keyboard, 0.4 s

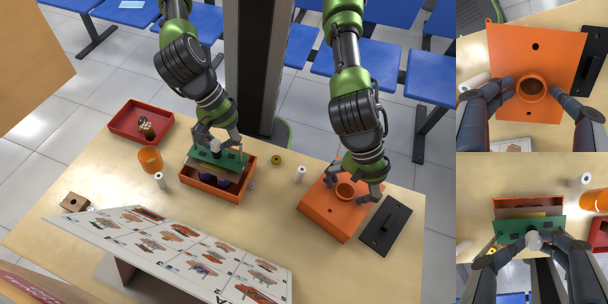R -37 549 405, -6 100 3, -93 -6 35, 17, tips 0 -16 143, 12 19 146, -12 17 145. L 277 618 311, -1 100 1, 73 1 -69, 57, tips 0 38 146, 12 -36 147, -12 -36 147. Base. Camera 693, -1 82 57, 100 2 0

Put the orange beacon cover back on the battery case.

R> r33 z8 thumb 0 -17 6 index 0 17 4 middle 0 17 5 L> x29 thumb 0 -23 -9 index 0 17 -6 middle 0 17 -6
